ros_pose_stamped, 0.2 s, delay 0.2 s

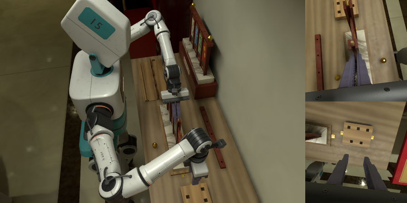R 402 -449 1096, 0 0 -100, 6 -100 0, 40. L 391 -110 990, 3 -43 -90, -100 -6 0, 5. Base. Camera 261 -856 2029, 1 65 -76, 99 -9 -6
right_pose: {position: {x: 0.4018, y: -0.4495, z: 1.0959}, orientation: {x: -1.000, y: -0.031, z: 0.000, w: 0.002}}
right_gripper: {position: 0.0397}
left_pose: {position: {x: 0.3912, y: -0.1098, z: 0.9899}, orientation: {x: 0.710, y: -0.668, z: 0.163, w: 0.153}}
left_gripper: {position: 0.0049}
base: {forward: 0.0000, left: 0.0000, turn_left: 0.000}

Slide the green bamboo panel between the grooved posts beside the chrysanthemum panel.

right_pose: {position: {x: 0.4020, y: -0.4494, z: 1.0956}, orientation: {x: -1.000, y: -0.031, z: 0.001, w: 0.003}}
left_pose: {position: {x: 0.3911, y: -0.1099, z: 0.9890}, orientation: {x: 0.710, y: -0.668, z: 0.162, w: 0.152}}
left_gripper: {position: 0.0219}
base: {forward: -0.0001, left: 0.0000, turn_left: 0.000}
